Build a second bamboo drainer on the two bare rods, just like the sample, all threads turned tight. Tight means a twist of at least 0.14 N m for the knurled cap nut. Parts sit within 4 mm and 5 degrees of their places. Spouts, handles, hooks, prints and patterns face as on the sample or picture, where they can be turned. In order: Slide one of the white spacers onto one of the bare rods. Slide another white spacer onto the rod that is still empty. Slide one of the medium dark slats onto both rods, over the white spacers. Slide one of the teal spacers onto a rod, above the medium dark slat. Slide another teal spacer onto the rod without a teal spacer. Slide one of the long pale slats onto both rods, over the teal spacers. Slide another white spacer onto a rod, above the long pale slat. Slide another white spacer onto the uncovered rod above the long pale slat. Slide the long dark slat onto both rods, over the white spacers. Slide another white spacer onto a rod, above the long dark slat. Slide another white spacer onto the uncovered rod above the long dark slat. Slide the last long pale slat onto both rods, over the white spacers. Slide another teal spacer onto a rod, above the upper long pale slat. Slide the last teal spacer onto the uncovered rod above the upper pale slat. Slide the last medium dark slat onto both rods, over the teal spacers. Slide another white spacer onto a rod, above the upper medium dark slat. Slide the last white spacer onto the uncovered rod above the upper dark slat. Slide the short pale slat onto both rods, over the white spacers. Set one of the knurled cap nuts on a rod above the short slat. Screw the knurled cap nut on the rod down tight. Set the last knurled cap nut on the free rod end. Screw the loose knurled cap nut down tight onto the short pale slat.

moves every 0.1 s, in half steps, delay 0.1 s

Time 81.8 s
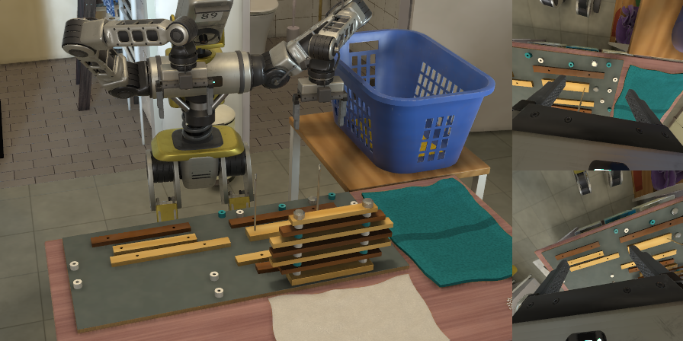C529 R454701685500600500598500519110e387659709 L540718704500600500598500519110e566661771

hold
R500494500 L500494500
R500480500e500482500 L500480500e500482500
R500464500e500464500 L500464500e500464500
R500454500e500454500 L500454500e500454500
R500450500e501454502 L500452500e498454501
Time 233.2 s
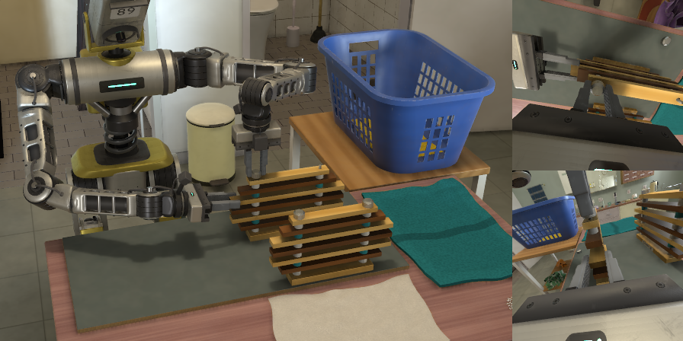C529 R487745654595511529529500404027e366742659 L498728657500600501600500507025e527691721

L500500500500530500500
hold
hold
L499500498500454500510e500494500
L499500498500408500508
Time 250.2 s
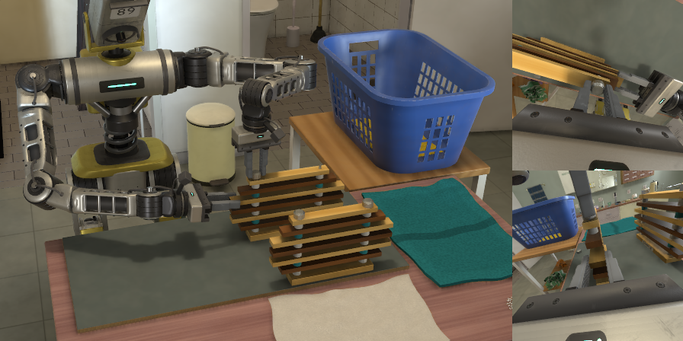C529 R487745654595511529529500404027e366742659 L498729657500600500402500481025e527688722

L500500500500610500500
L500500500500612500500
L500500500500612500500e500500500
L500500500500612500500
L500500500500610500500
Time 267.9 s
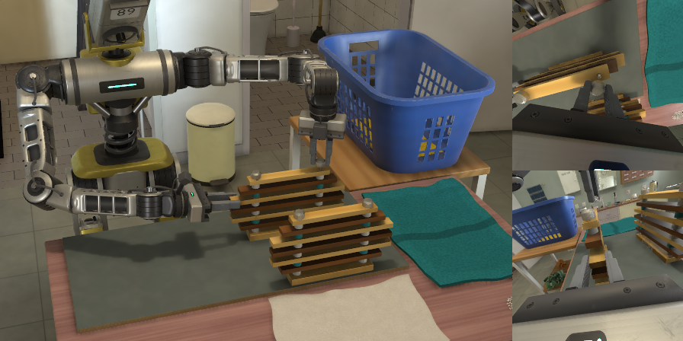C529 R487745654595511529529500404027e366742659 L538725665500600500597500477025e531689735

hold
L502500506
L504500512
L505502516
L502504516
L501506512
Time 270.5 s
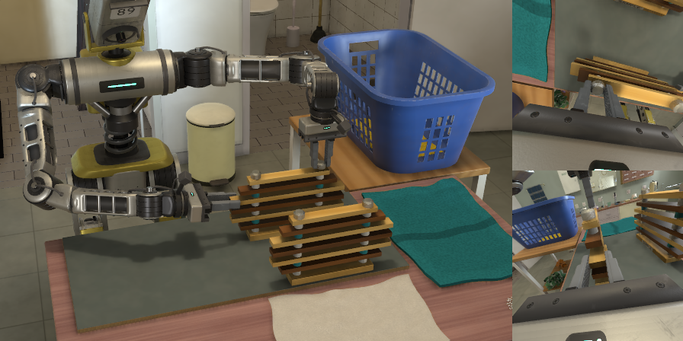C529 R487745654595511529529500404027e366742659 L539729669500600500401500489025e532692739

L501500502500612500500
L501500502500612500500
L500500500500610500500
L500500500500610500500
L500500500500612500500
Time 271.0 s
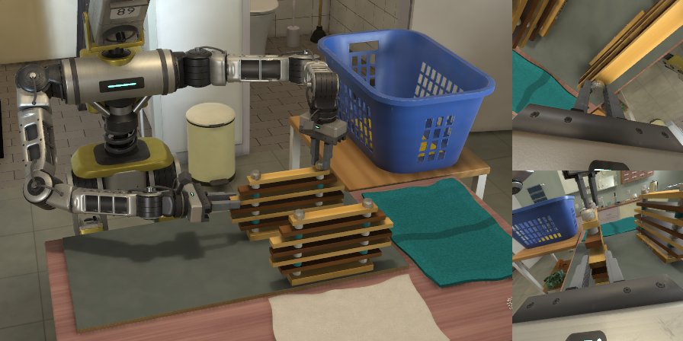C529 R487745654595511529529500404027e366742659 L539729669500600500439500580025e532691739

L500500500500612500500
L500500500500610500500
L500500500500610500500
L500500500500612500500e499494506
L500500500500612500500
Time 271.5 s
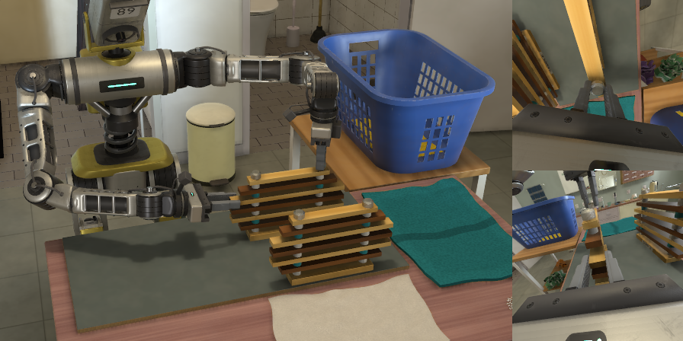C529 R487745654595511529529500404027e366742659 L539729669500600500528500596025e532692739

L500500500500610500500
L500500500500610500500
L500500500500604500500
L500500500500566500500
L500500500500524500500
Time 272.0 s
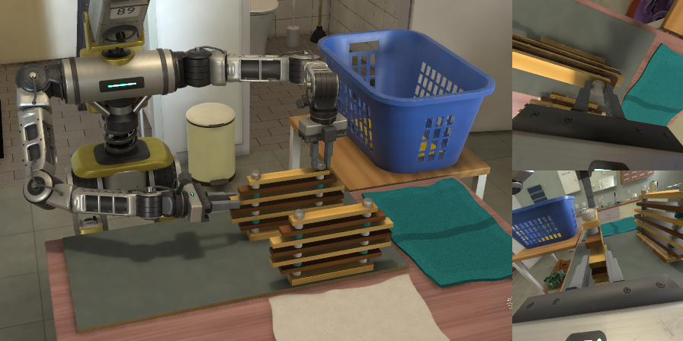C529 R487745654595511529529500404027e366742660 L539729669500600500596500529025e532691739

hold
hold
L500500500500454500510
L500500500500410500508
L500500500500392500500
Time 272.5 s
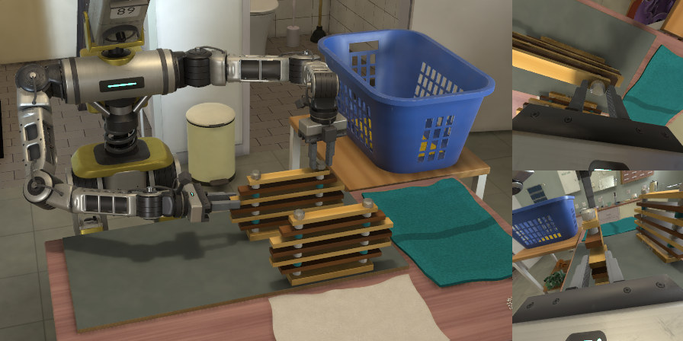C529 R487745654595511529529500404027e366742660 L539729669500600500583500556033e532692739

L500500500500390500500
L500500500500390500500e498492501
L500500500500390500500
L500498500500390500500
L500500500500390500500
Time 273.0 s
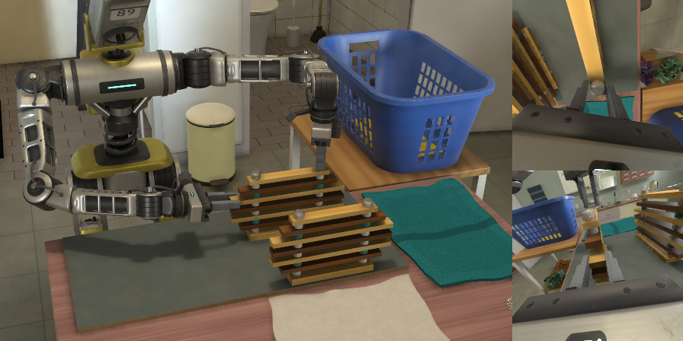C529 R487745654595511529529500404027e366742659 L539729669500600500505500600033e532691739

L500500500500390500500
L500500500500390500500
L500500500500390500500
L500500500500390500500
L501500502499390498500
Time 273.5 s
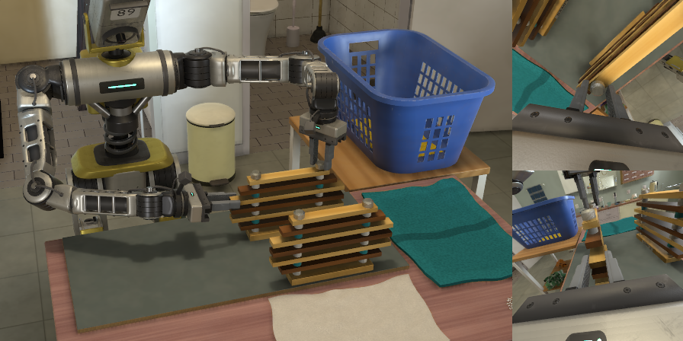C529 R487745654595511529529500404027e366742659 L539729669500600500417500556033e532691738

L501500502499390498500e501496504
L500498500500390500500
L499498498500390500500
L499500498500390500500
L500500500500390500500
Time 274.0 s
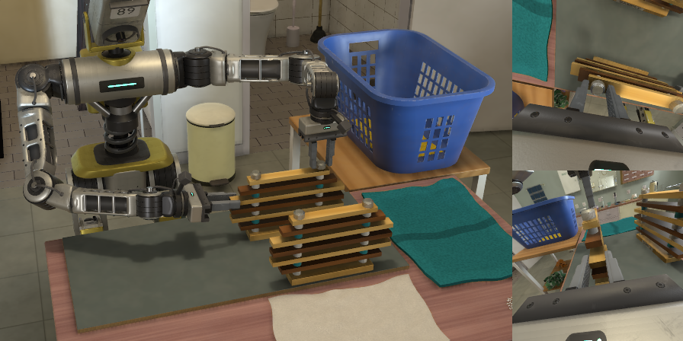C529 R487745654595511529529500404027e366742659 L539729669500600500414500449033e532691739

L501500502500390500500
L500500500500390500500e499494506
L500500500500390500500
L500500500500390500500
L500500500500390500500
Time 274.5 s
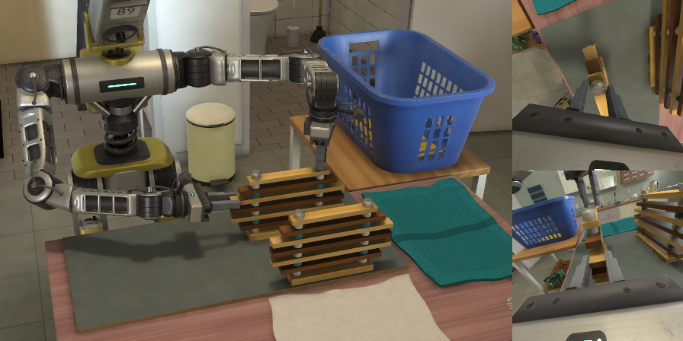C529 R487745654595511529529500404027e366742659 L539729669500600500488500401033e532691739

L500498500500392500500
L500498500500394500500
L500500500500404500500
L500500500500438500500
L498500501500478500490
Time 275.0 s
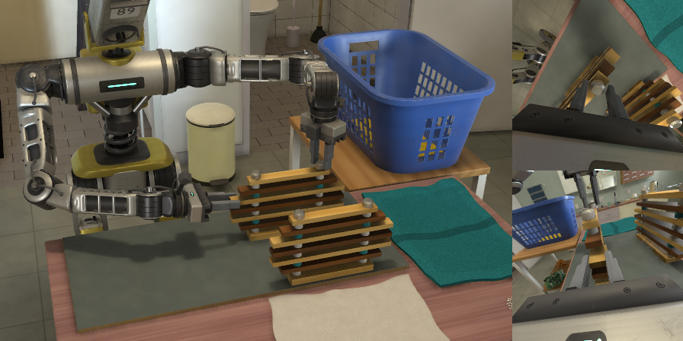C529 R487745654595511529529500404027e366742660 L539728669500600500575500434033e532691739

L498500501500536500500
L500500500500584500500
L500500500500606500500
L500500500500610500496e500494503
L500500500500610500500
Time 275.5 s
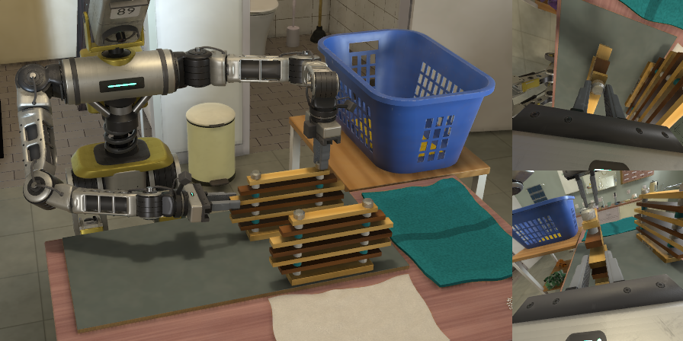C529 R487745654595511529529500404027e366742660 L539728669500600500525500403025e532692739

L500500500500610500500
L500500500500610500500
L500500500500610500500
L500500500500610500500
L500500500500610500500
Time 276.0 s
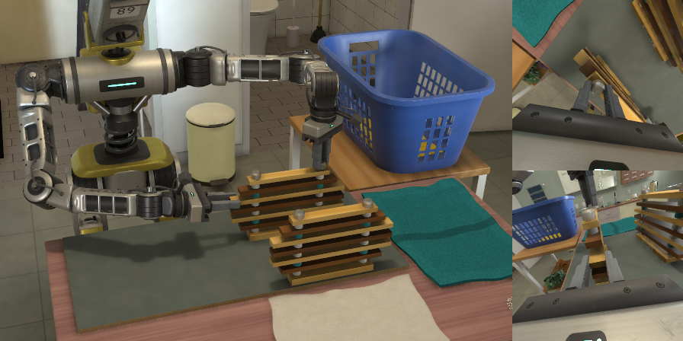C529 R487745654595511529529500404027e366742660 L539728669500600500424500436025e532691739

L500500500500610500500
L500500500500610500500
L500500500500610500500e498494501
L500500500500610500500
L500500500500610500500
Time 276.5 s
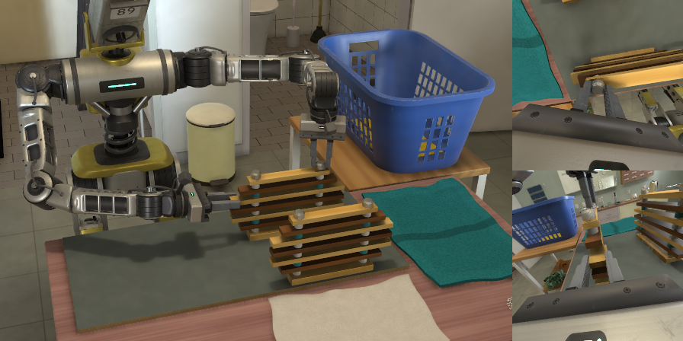C529 R487745654595511529529500404027e366742659 L539728669500600500405500532025e532691739

L500500500500610500500
L500500500500610500500
L500500500500610500500
L500500500500610500500
L500500500500610500500
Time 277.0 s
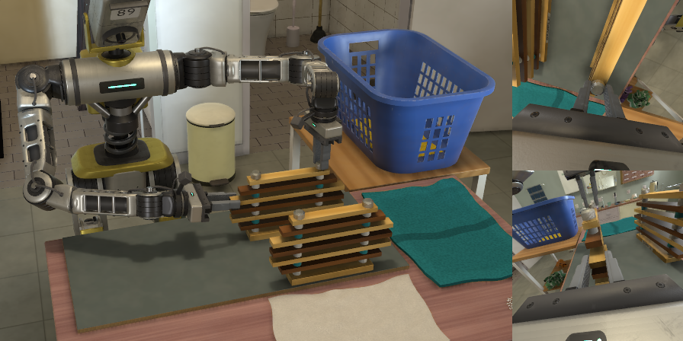C529 R487745654595511529529500404027e366742659 L539728669500600500478500598025e532692739

L500500500500610500500e500494503
L500500500500610500500
L500500500500610500500
L500500500500610500500
L500500500500610500500
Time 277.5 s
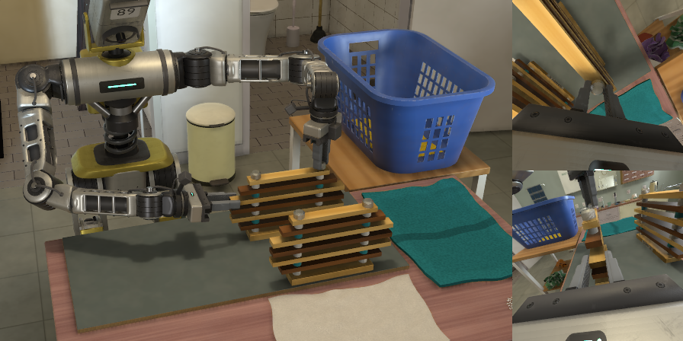C529 R487745654595511529529500404027e366742659 L539728669500600500572500570025e532691739

L500500500500604500500
L500500500500566500500
hold
hold
hold
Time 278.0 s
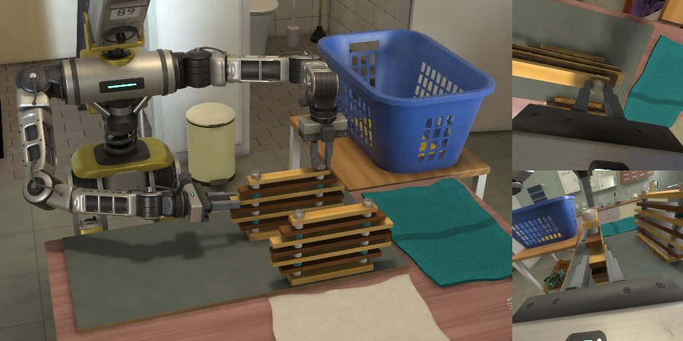C529 R487745654595511529529500404027e366742659 L539729669500600500596500527025e532691739

L500500500500454500510
L500500500500410500508
L500500500500392500500e500494503
L500500500500390500500
L500500500500390500500
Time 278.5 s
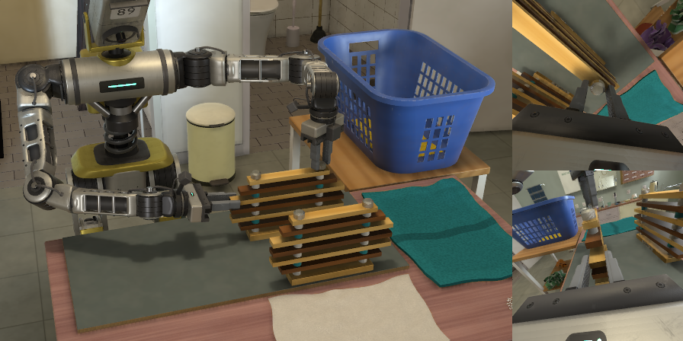C529 R487745654595511529529500404027e366742660 L539728669500600500553500585033e532691739

L500502500500390500500
L500500500500390500500
L500500500500390500500
L500500500500390500500
L500500500500390500500
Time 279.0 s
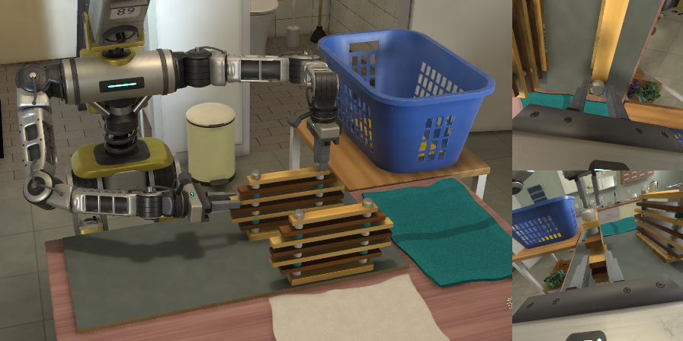C529 R487745654595511529529500404027e366742659 L539729669500600501455499590033e532691738

L500500500500390500500e499494506
L500500500499390498500
L501498502499390498500
L500500500500390500500
L500500500500390500500
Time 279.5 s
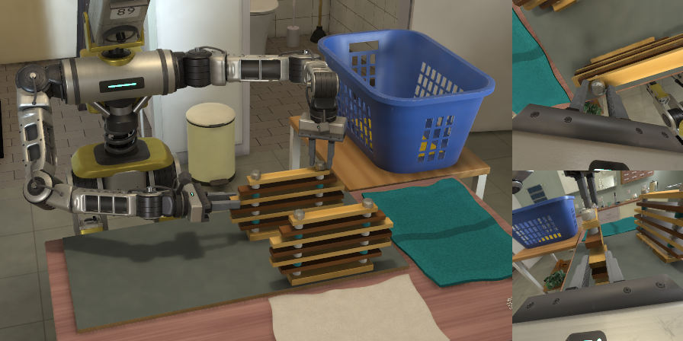C529 R487745654595511529529500404027e366742659 L539729669500600500402500519033e532691739

L500500500500390500500
L500500500500390500500
L500500500500390500500
L500500500500390500500
L500500500500390500500e499494506
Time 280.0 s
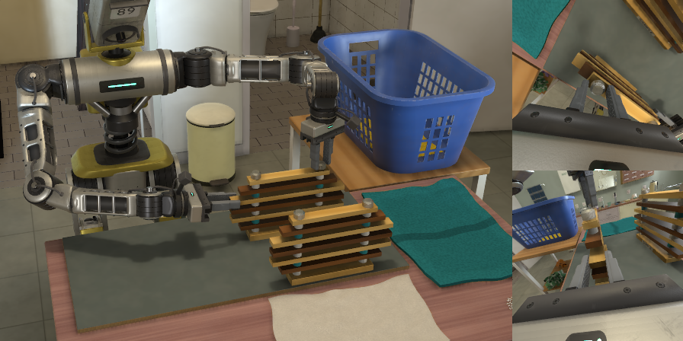C529 R487745654595511529529500404027e366742659 L539729669500600500433500426033e532691739

L500500500500390500500
L500500500500390500500
L500500500500390500500
L500500500500392500500
L500500500500396500500
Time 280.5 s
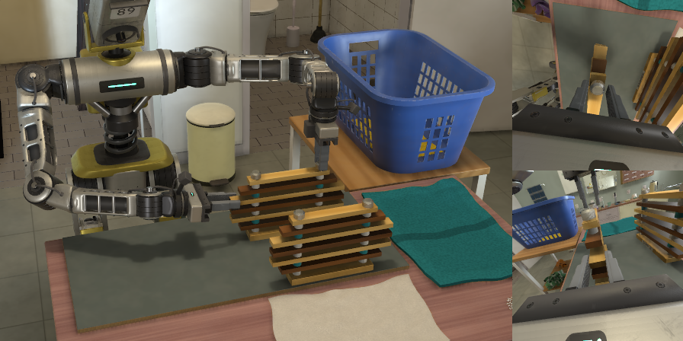C529 R487745654595511529529500404027e366742659 L539729669500600500538500407033e532691739

L500500500500404500500
L500500500500436500500
L500500500500478500490
L500500500500536500500
L500500500500584500500
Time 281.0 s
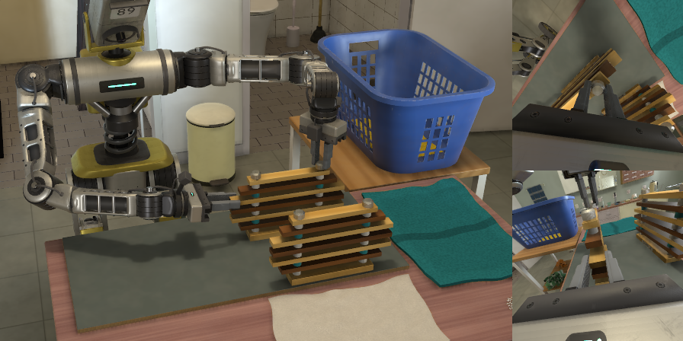C529 R487745654595511529529500404027e366742659 L539729669500600500568500427025e532691739

L500500500500606500497e500494503
L500500500500610500500
L500500500500610500500
L500500500500610500500
L500500500500610500500
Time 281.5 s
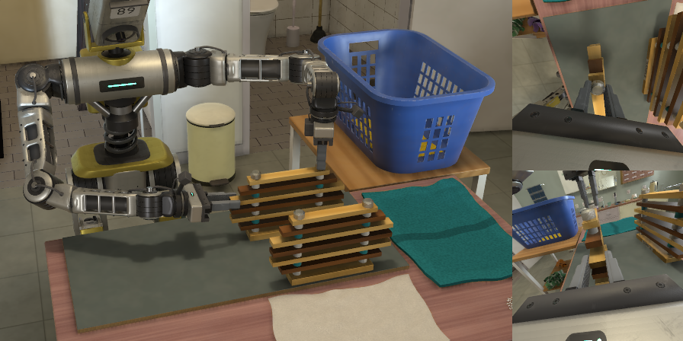C529 R487745654595511529529500404027e366742660 L539729669500600500475500403024e532691739

L500500500500610500500
L500500500500610500500
L500500500500610500500
L500500500500610500500
L500500500500610500500e498492501
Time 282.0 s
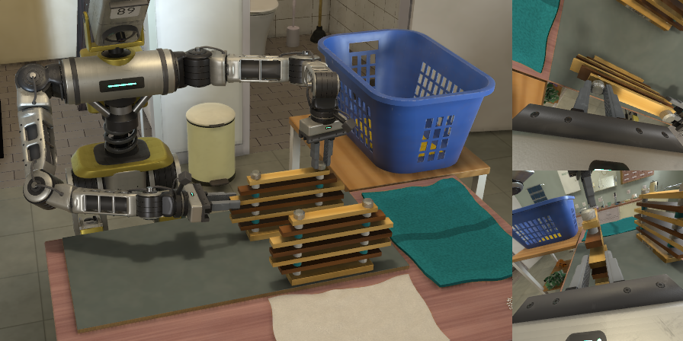C529 R487745654595511529529500404027e366742660 L539729669500600500404500471024e532692738

L500500500500610500500
L501500502500610500500
L501500502500610500500
L501500502500610500500
L501500502500610500500
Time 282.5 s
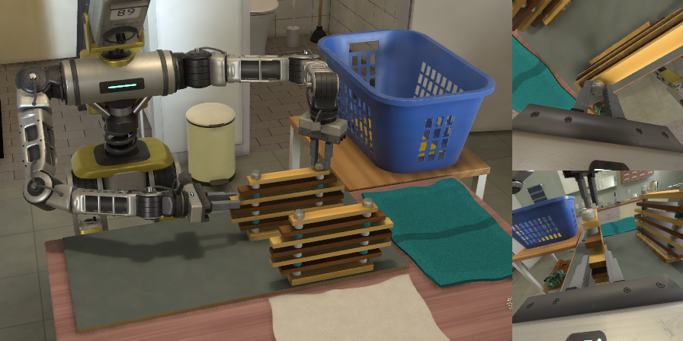C529 R487745654595511529529500404027e366742659 L539729669500600500426500567024e532691739

L500500500500610500500
L500500500500610500500
L500500500500610500500
L501500502500610500500
L500500500500610500500e500494503
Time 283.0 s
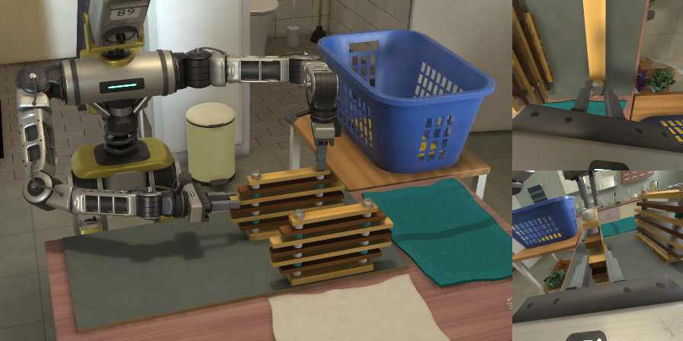C529 R487745654595511529529500404027e366742659 L539729669500600500519500598024e532692739

L502500499500610500500
L502500499500610500500
L500500500500610500500
L500500500500604500500
L500500500500566500500
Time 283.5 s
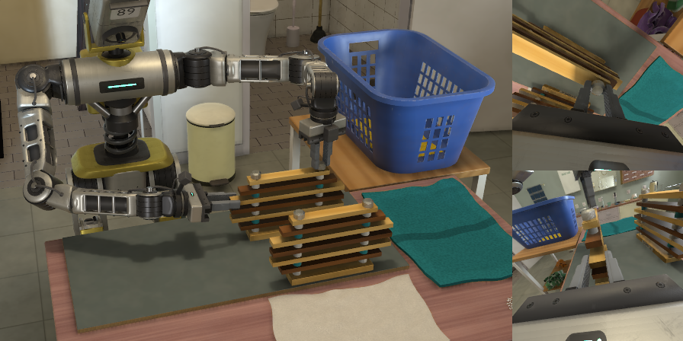C529 R487745654595511529529500404027e366742659 L539729669500600500593500537024e532691739

hold
hold
hold
L500500500500454500508
L500500500500410500500
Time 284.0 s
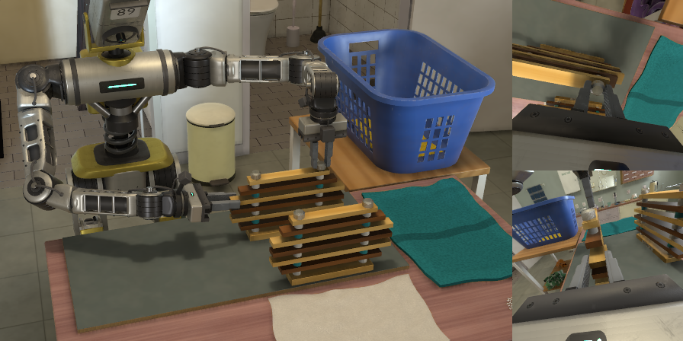C529 R487745654595511529529500404027e366742659 L539729669500600500595500531024e532691739

L500500500500392500500
L500500500500390500500e500496503
L500500500500390500500
L500500500498390501500
L500500500498390501500
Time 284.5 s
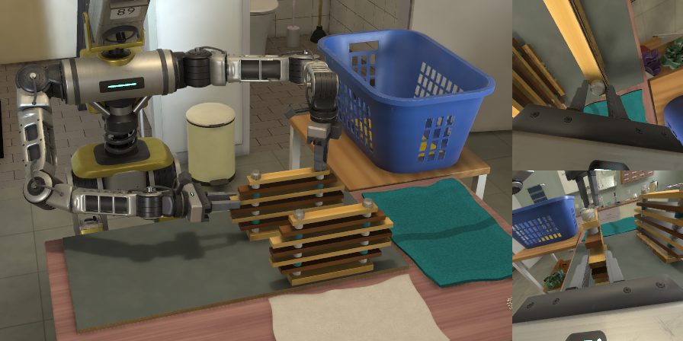C529 R487745654595511529529500404027e366742659 L539729669500600500515500599032e532691739

L500500500500390500500
L500500500500390500500
L500500500500390500500e500494503
L500500500500390500500
L500500500500390500500
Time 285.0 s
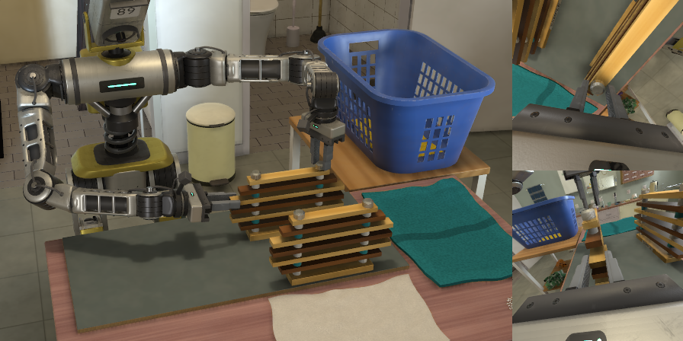C529 R487745654595511529529500404027e366742660 L539729669500600500423500564032e532691739

L500500500500390500500
L500500500500390500500
L500500500500390500500
L500500500500390500500
L500500500500390500500
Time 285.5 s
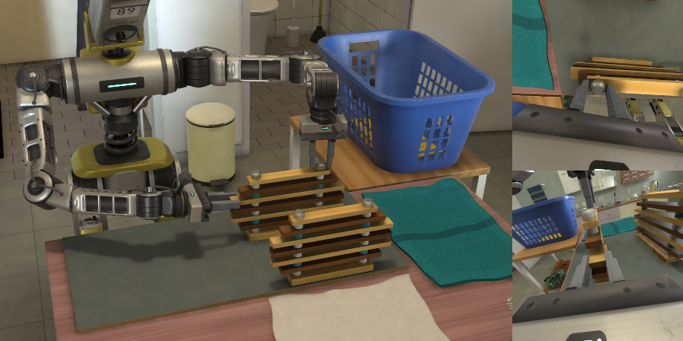C529 R487745654595511529529500404027e366742660 L539729669500600500405500468032e532692739

L500500500500390500500e499492498
L500500500500390500500
L500500500500390500500
L500500500500390500500
L500500500500390500500
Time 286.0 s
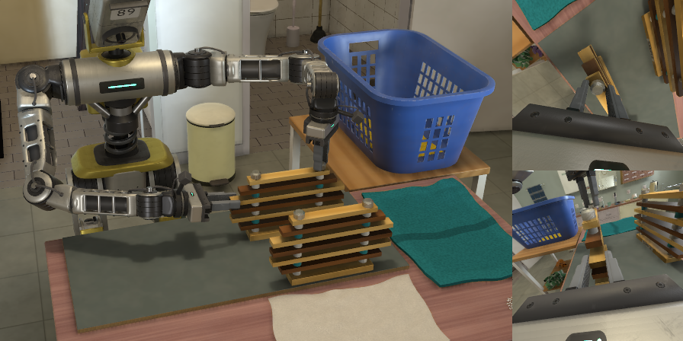C529 R487745654595511529529500404027e366742659 L539729669500600500478500402032e532691739

L500500500500390500500
L500500500500392500500
L500500500500396500500
L500500500500404500500
L500500500500436500500
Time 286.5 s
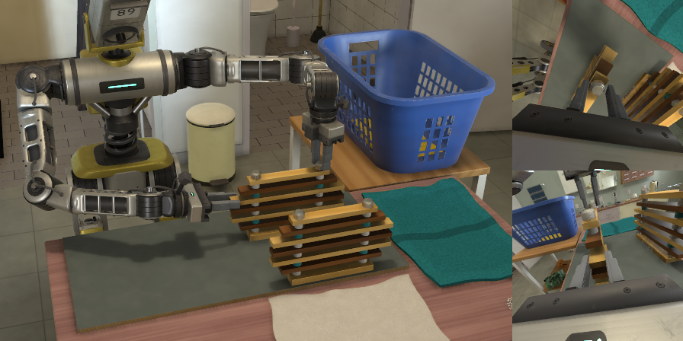C529 R487745654595511529529500404027e366742659 L539729669500600500568500427032e532692739

L500500500500478500490
L500500500500536500500
L500500500500584500500e500494500
L500500500500606500500
L500500500500610500497
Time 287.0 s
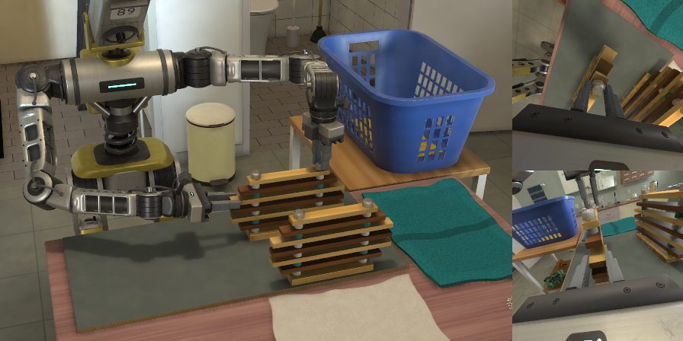C529 R487745654595511529529500404027e366742660 L539729669500600500535500406025e532691739

L500500500500610500500
L500500500500610500500
L500500500500610500500
L500500500500610500500
L500500500500610500500e499492498
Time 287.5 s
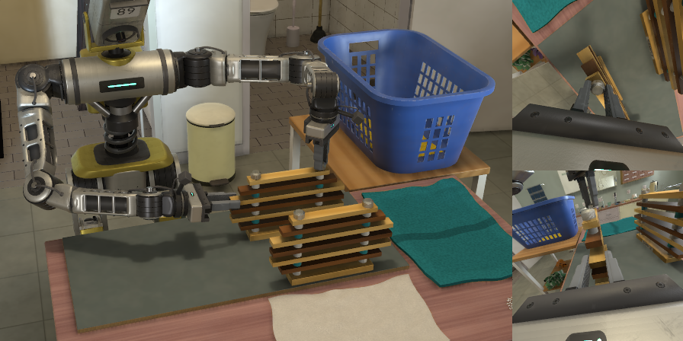C529 R487745654595511529529500404027e366742659 L539729669500600500447500415025e532692739

L500500500500612500500
L500500500500610500500
L500500500500610500500
L500500500500610500500
L500500500500610500500
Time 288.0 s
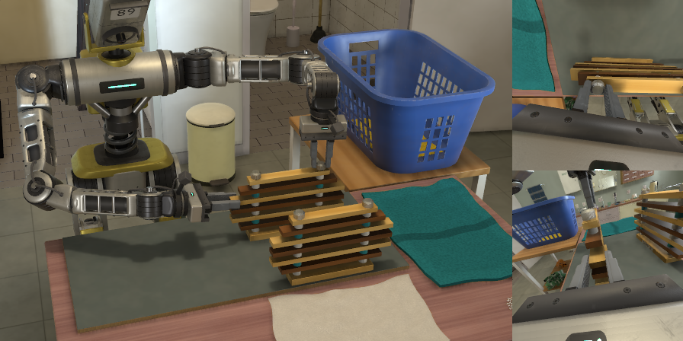C529 R487745654595511529529500404027e366742659 L539729669500600500400500502025e532691739

L500500500500610500500
L500500500500610500500
L500500500500610500500
L500500500500610500500
L500500500500610500500e500492503
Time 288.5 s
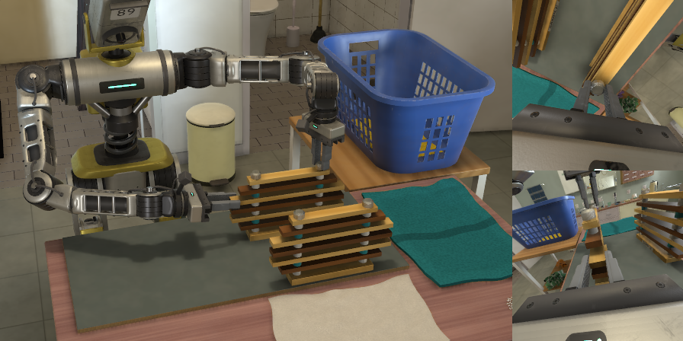C529 R487745654595511529529500404027e366742659 L539729669500600500459500591025e532692738

L500500500500610500500
L500500500498610501500
L500500500500610500500
L500500500500610500500
L500500500500610500500
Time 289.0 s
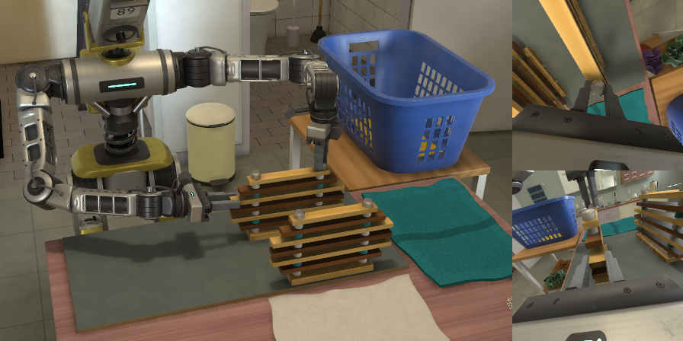C529 R487745654595511529529500404027e366742659 L539729669500600500556500583025e532691739

L500500500500610500500
L500500500500602500500
L500500500500566500500
hold
hold
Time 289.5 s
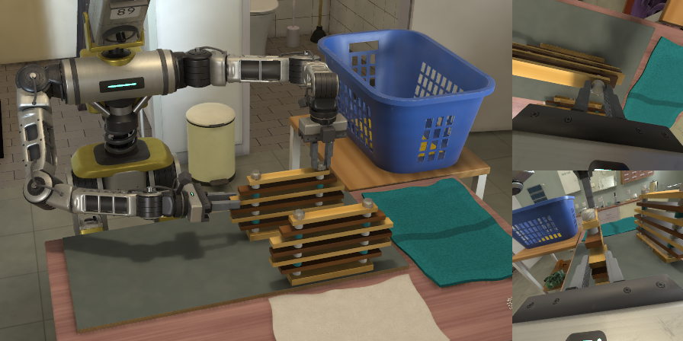C529 R487745654595511529529500404027e366742659 L539729669500600500596500527025e532692739

hold
L500500500500454500508
L500500500500408500500
L500500500500392500500e499494506
L500500500500390500500
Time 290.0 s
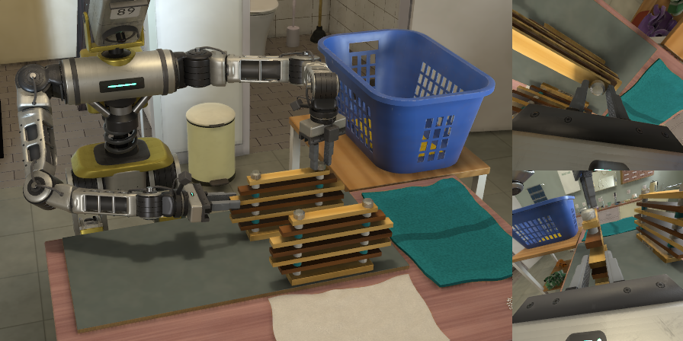C529 R487745654595511529529500404027e366742659 L539729669500600500576500565033e532692739

L500500500500390500500
L500500500500390500500
L500500500500390500500
L500500500500390500500
L500500500500390500500
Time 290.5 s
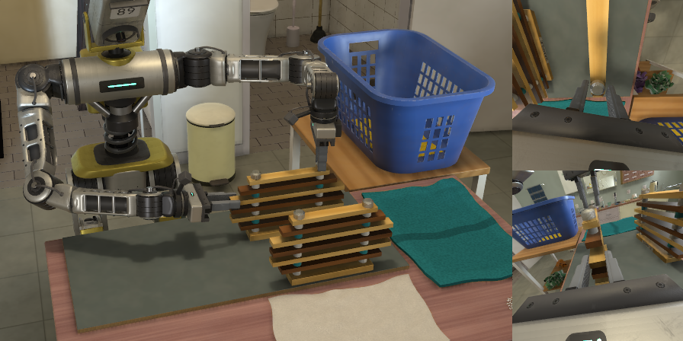C529 R487745654595511529529500404027e366742659 L539729669500600500474500597033e532691739

L500500500500390500500
L500500500500390500500
L500500500500390500500e499494506
L500500500500390500500
L500500500500390500500
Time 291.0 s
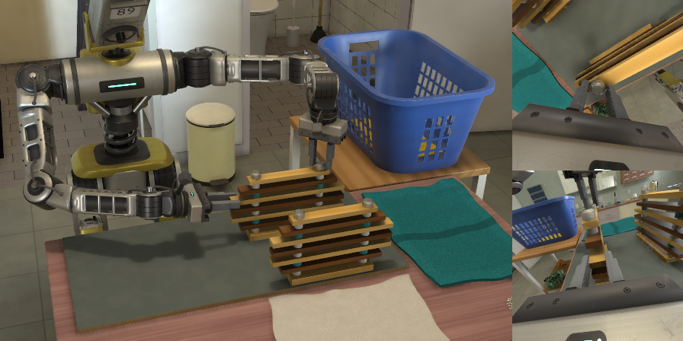C529 R487745654595511529529500404027e366742659 L539729669500600500404500528033e532691739

L500500500500390500500
L500500500500390500500
L500500500500390500500
L500500500500390500500
L500500500502390499500
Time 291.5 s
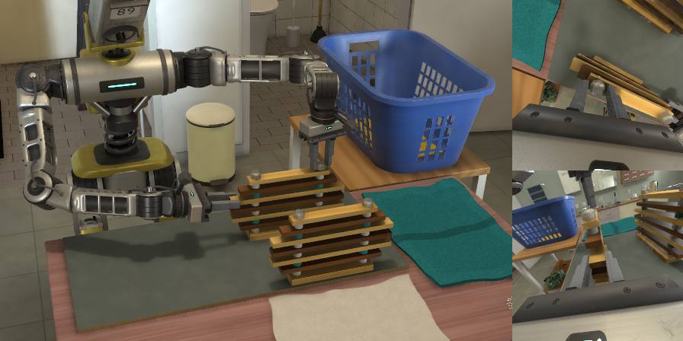C529 R487745654595511529529500404027e366742659 L539729669500600500419499441033e532691739

L500500500502390499500e499492498
L500500500500390500500
L500500500500390500500
L500500500500390500500
L500500500500392500500
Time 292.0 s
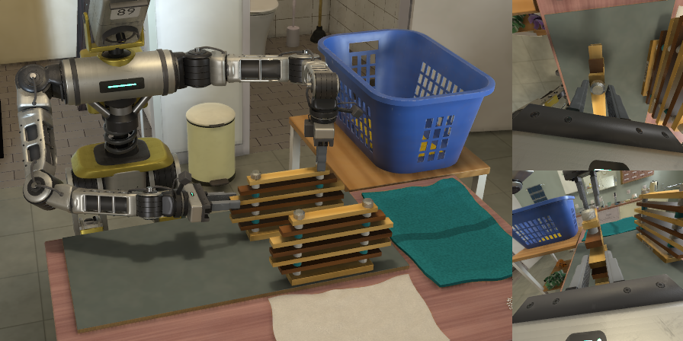C529 R487745654595511529529500404027e366742659 L539729669500600500509500400033e532691739

L501500502500396500500
L500500500500404500500
L500500500500436500500
L500500500500478500490
L500500500500536500500
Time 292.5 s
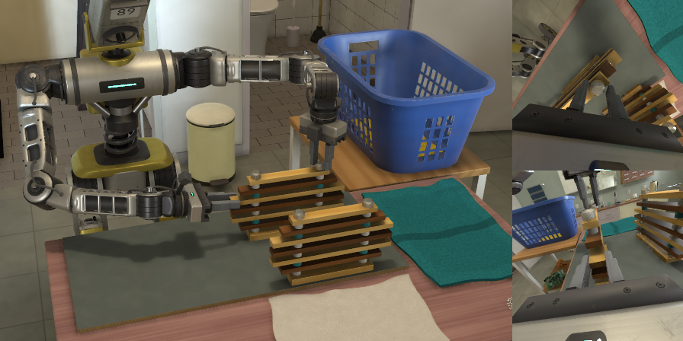C529 R487745654595511529529500404027e366742659 L539729669500600500576500435025e532691739

L500500500500584500496
L500500500500606500500
L500500500500610500500e500494503
L500500500500610500500
L500500500500610500500
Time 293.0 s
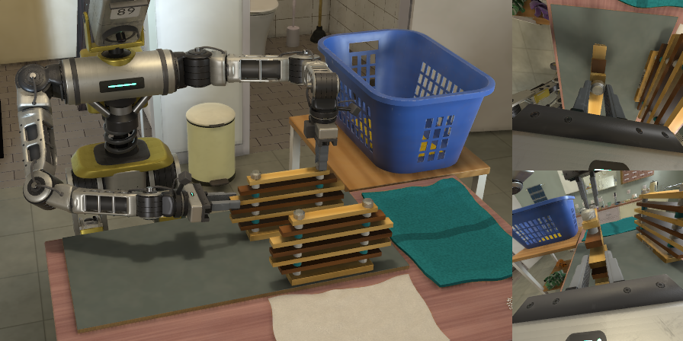C529 R487745654595511529529500404027e366742660 L539729669500600500495500400025e532691739

L500500500500610500500
L500500500500610500500
L500500500500610500500
L500500500500610500500
L500500500500610500500
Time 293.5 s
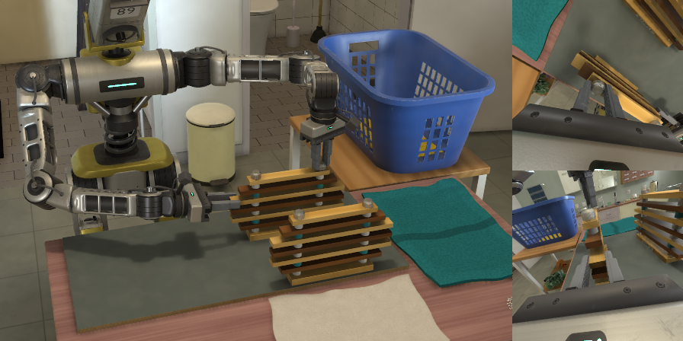C529 R487745654595511529529500404027e366742660 L539729669500600500417500444025e532691739

L500500500500610500500
L500500500500610500500e499494506
L500500500500610500500
L500500500500610500500
L500500500500610500500
